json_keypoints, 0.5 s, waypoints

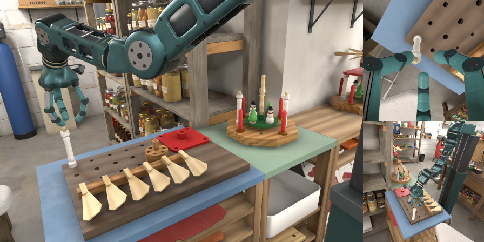R 539 391 975, 0 -1 -100, -94 -34 1, 34, tips 0 -25 153, 22 13 153, -22 13 153. Base. Camera -216 317 1213, 88 -30 -36, -35 -94 -6
{"arm": {"points": [539.3, 392.4, 1095.5, 564.2, 400.5, 975.3, 513.6, 382.0, 975.7], "thumb": [0.0, -25.2, 152.5], "index": [22.1, 12.7, 152.6], "middle": [-21.7, 12.5, 152.6]}, "base": [0.0, 0.0, 0.000]}

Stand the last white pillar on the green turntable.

{"arm": {"points": [541.7, 409.1, 1046.6, 566.7, 419.2, 926.6, 516.8, 398.5, 926.6], "thumb": [0.0, -25.4, 152.6], "index": [22.4, 12.4, 152.6], "middle": [-21.9, 13.0, 152.7]}}
